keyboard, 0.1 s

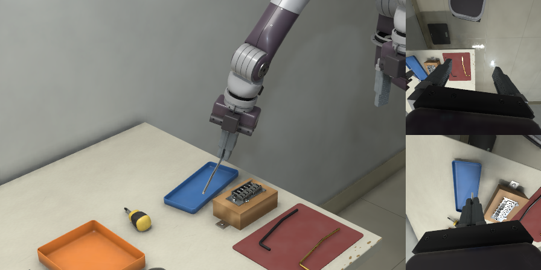R 33 745 1290, -24 97 6, 92 24 -30, 4. L 361 569 1133, 0 100 0, 54 0 -84, 94. Camera 849, -1 48 88, 100 2 0

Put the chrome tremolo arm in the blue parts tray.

R> a1 f5 w10 i1 e3 j2 x4
